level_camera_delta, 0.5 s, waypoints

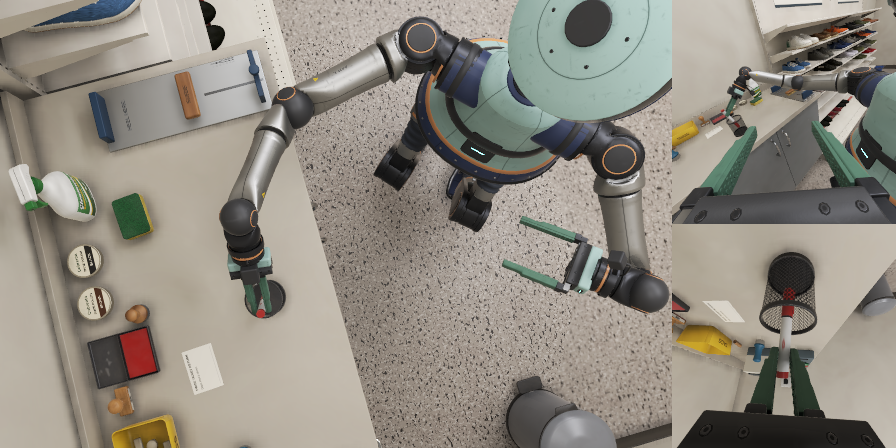R -140 1146 -65, 11 66 -74, 99 1 15, 16. L 349 1012 59, -88 25 40, 44 15 89, 80. Camera 1289, 1 100 9, 100 -1 0

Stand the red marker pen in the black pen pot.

R501533502500500500484 L500500500
